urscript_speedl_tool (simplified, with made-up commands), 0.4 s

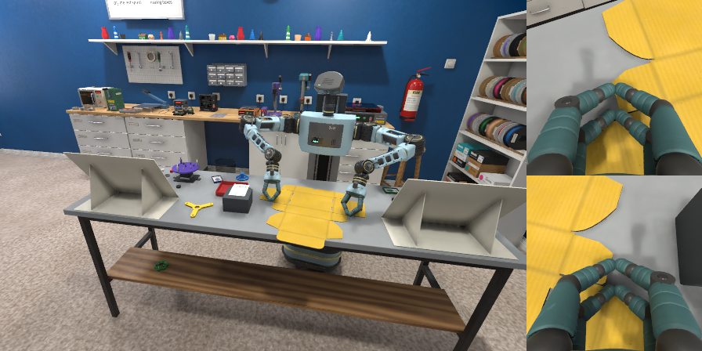R 50 612 1064, -3 79 -61, -100 0 6, 0, tips 19 -5 130, 19 8 131, -19 7 130, -19 -6 130. L 393 612 947, -34 79 -51, -84 -1 55, 0, tips 19 7 130, 19 -6 130, -19 -5 130, -19 8 130. Base. Camera 637, 1 42 91, 100 -2 0

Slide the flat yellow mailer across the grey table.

right: speedl(in_tool([-0.002, 0.001, -0.008, -0.01, 0.00, 0.02]), a=5)
right: rq_move(255)
right: set_thumb([0.000, 0.000, 0.000])
right: set_index([0.000, 0.000, 0.000])
right: set_middle([0.000, 0.002, 0.000])
right: set_ring([0.000, 0.000, 0.000])
left: speedl(in_tool([-0.001, 0.003, -0.007, 0.00, 0.00, 0.00]), a=5)
left: rq_move(254)
left: set_thumb([0.000, 0.000, 0.000])
left: set_index([0.000, 0.000, 0.000])
left: set_middle([0.000, -0.003, 0.001])
left: set_ring([0.000, 0.003, 0.001])
set_base([-0.227, -0.054, 0.033])
